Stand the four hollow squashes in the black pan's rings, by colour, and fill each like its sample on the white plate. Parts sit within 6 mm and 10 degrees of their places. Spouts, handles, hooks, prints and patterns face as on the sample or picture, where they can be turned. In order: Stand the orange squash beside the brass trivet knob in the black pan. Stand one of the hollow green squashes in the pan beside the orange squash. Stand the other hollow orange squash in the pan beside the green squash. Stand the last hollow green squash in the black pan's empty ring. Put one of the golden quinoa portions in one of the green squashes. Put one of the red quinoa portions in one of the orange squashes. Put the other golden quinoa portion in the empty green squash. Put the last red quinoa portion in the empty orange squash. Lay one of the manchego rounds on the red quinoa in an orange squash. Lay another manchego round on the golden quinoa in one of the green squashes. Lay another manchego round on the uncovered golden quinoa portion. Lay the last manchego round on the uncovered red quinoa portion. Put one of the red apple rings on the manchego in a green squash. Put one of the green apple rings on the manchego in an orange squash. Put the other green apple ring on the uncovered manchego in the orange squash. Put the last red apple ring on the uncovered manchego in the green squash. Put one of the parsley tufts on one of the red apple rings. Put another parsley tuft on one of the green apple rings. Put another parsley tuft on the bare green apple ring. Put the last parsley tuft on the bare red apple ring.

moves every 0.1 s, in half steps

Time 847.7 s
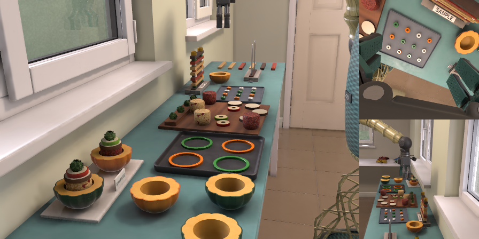C518 R544533652500600501512499599112e612434561

hold
R501500510
R501500526500502500500
R501500556500506500500
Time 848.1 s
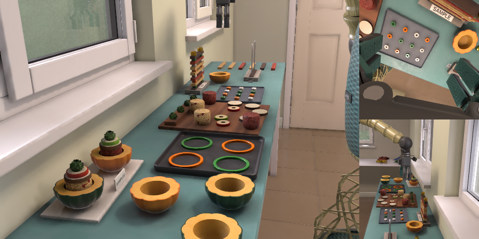C518 R545532656500600501513499599112e611433563

R503500584500506500500e476504566
R503502602500506500500e474506578
R504500608500508500500e475508586
R503506604500508500500e475512586
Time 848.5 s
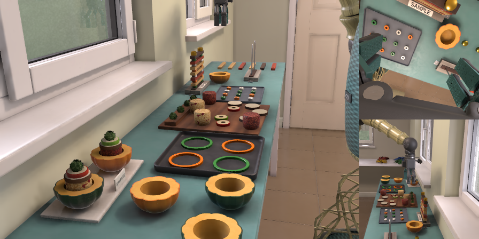C518 R545533678500600500519500598112e606435579

R503516602500508500500e475516586
R504538596502508500500e472522582
R503560586502506502500e469528576
R503578568502506502500
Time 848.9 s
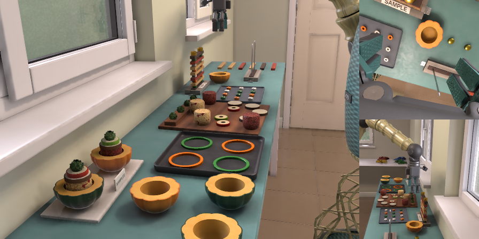C518 R546542698500600500524500597112e600439598

R502592550502508500500
R500598534500508500500
R501604524500506500500e463536545
R502606516502506500500e462536537
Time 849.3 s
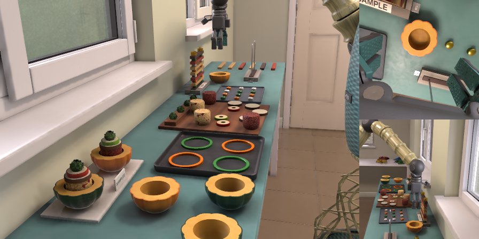C518 R546564706500600499529500596112e592447610

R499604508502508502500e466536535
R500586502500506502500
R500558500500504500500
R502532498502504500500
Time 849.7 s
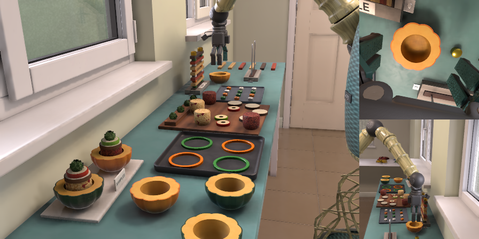C518 R546581707500600500533500594112e586454617

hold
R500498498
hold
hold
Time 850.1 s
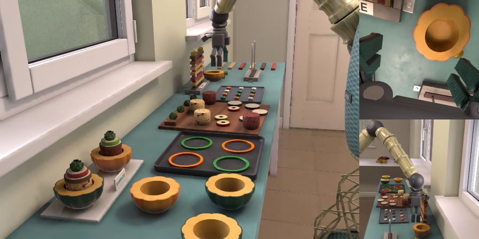C518 R546582707500600500534500594112e586454617

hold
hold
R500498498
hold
